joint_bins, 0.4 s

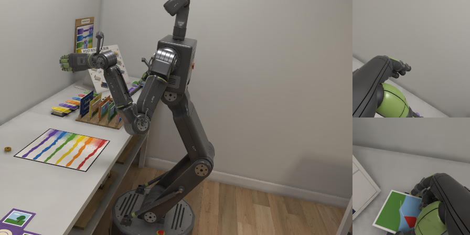R joints -9 28 48 89 14 -56 65, 334 -690 36, 56 -1 -83, -5 -100 -2, 50, tips 15 3 124, 16 91 125, 6 44 75, -10 40 66, -21 39 60. L joints 7 36 37 132 74 -79 74, 419 299 367, 43 -86 -29, -88 -47 10, 96, tips 15 12 123, 21 -106 124, 4 -106 125, -13 -107 122, -28 -104 102. Torso joints 456. Base. Camera -183 1704 727, 8 -93 -36, -98 -14 16

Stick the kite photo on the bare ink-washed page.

128 128 128 129 128 127 128 107 128 134 128 127 123 129 128 128 128 128 128 128 128 128 128 128 128 128 128 128 128 128 255 128 128 128 128 128 128 128 128 128 128 128 128 128 128 128 128 128 128 128
